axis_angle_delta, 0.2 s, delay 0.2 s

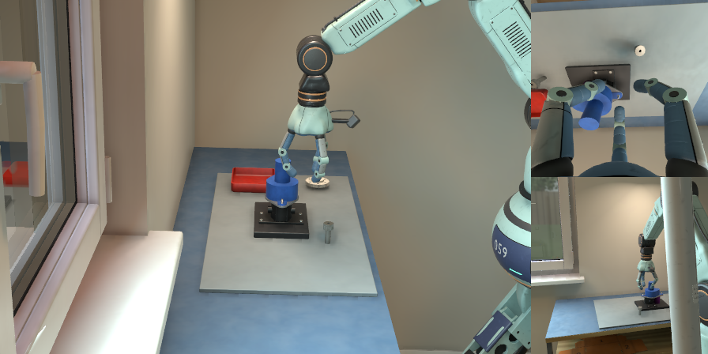R 468 -159 155, 0 0 -100, 79 61 0, 47, tips 0 -32 146, 27 16 147, -27 16 147. Base. Camera 1174 1484 781, -33 -88 -34, -94 34 3

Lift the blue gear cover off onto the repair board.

position: 2.9 -6.5 3.5; rotation: 0.14 -0.01 0.99 1.4; gripper: 4.8; thumb: 0.0 0.0 0.0; index: 0.0 0.0 0.0; middle: 0.0 0.0 0.0
base: 0.0 0.0 0.0
